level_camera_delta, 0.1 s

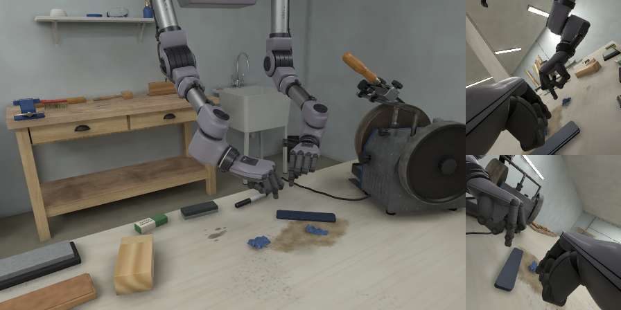R 102 385 807, 42 91 -3, 85 -41 -34, 0, tips 21 44 80, 20 47 125, 5 44 74, -11 40 66, -27 38 60. L 164 382 884, -23 81 -54, 26 59 76, 0, tips 21 -44 80, 20 -48 125, 5 -44 74, -11 -40 67, -27 -38 60. Base. Camera 468, -1 32 95, 100 2 0

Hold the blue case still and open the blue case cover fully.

R500509500t501501500i500500500m500500500r500500500l500500500 L500509500t500500500i500500500m500500501r500500500l500500500 B500500500
